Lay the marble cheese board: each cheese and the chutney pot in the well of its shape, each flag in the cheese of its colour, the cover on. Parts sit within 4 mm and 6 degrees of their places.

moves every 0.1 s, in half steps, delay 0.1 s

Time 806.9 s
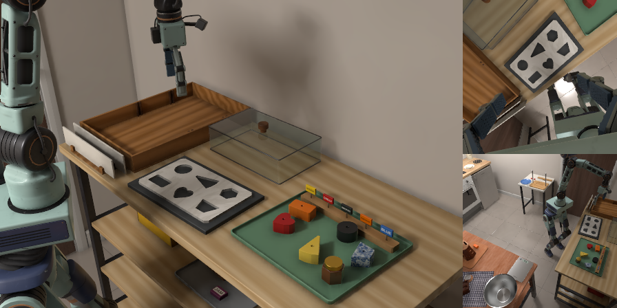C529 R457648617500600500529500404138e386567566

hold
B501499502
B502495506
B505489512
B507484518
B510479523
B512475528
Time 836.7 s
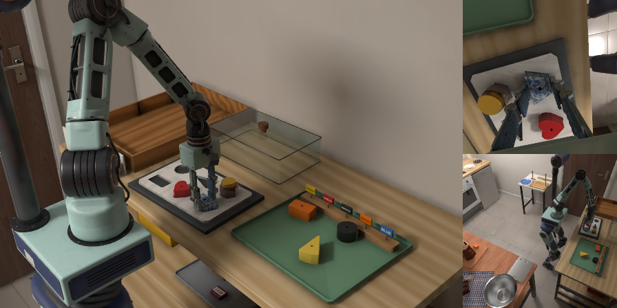C529 R472721587500600500429500430041e423580569

hold
hold
R500492500
R500478500
R503460497
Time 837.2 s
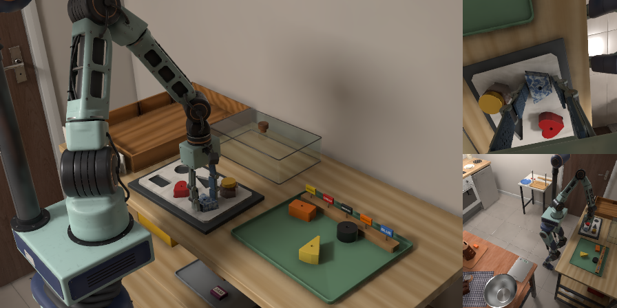C529 R472719587500600500429500430053e422579568

R510442494
R527434481500498500540
R551438465500494500540
R569450452500492500540
R581466443498490501537
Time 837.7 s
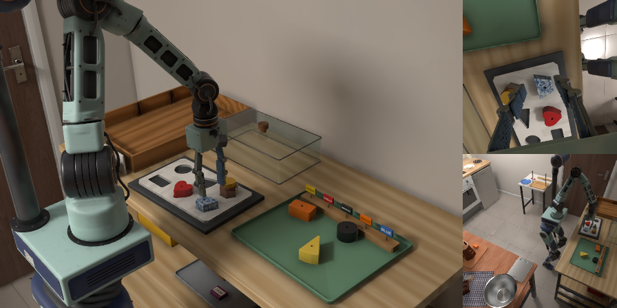C529 R482703580500600501431501427073e423573555

R586480439498488501500
R588488438498488501500
R586494439500488500500e551514517
R586498439499488498500
R587500441499488498500
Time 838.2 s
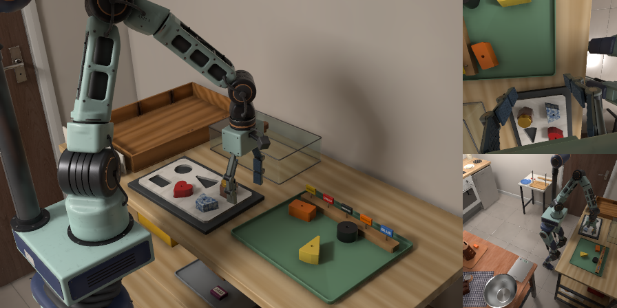C529 R506700563500600500440500420098e437575557

R586502439499488498500
R586504439499488498500
R587506441499488498500
R585512442500488500500
R583518442500488500500
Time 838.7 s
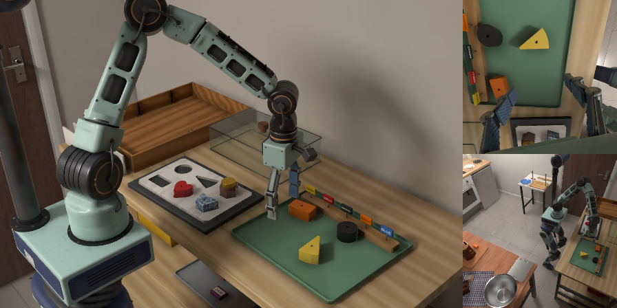C529 R529701547499600500450500413098e458583558

R572526449499490498500
R556536461
R534538476499498498500e539532502
R515530490e522520507
R503520497e508508503
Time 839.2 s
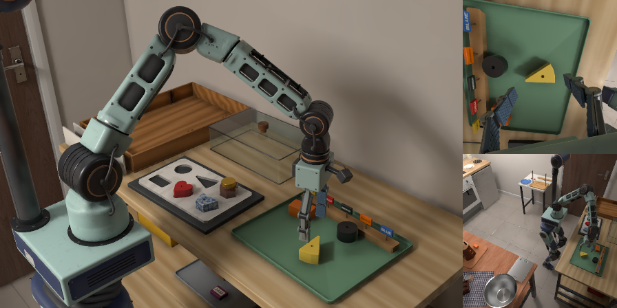C529 R542709538499600500454499411098e471591556

R500508500e501502502
hold
hold
hold
R498512501
R498524501
